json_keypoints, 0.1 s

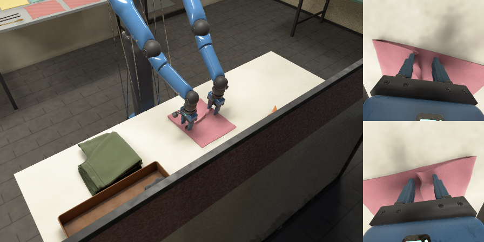R 545 -117 26, -17 0 -98, -98 -1 17, 46. L 542 85 26, -18 0 -98, 98 1 -18, 46. Base. Camera 1502 -910 1246, -57 45 -69, 62 78 0
{"right": {"points": [565.7, -117.4, 144.2, 577.3, -116.8, 20.2, 512.1, -117.5, 31.8]}, "left": {"points": [563.6, 85.8, 143.7, 574.9, 85.8, 19.8, 510.0, 85.1, 31.5]}, "base": [0.0, 0.0, 0.000]}

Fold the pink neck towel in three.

{"right": {"points": [563.1, -116.6, 152.3, 577.8, -116.4, 28.7, 512.3, -117.1, 38.6]}, "left": {"points": [561.5, 84.6, 151.9, 576.1, 85.2, 28.3, 510.9, 85.1, 38.2]}, "base": [0.0, -0.1, 0.000]}
